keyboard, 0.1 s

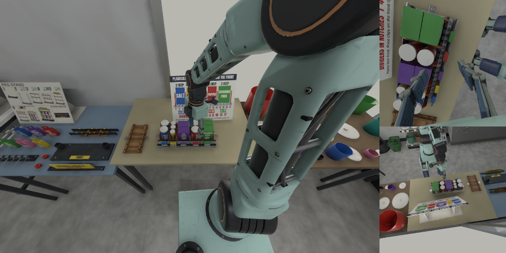R 29 513 395, 1 100 1, 51 0 -86, 71. Base. Camera 1477, 0 78 62, 100 0 0

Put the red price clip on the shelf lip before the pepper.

> a2 r4 w3 q9 z33
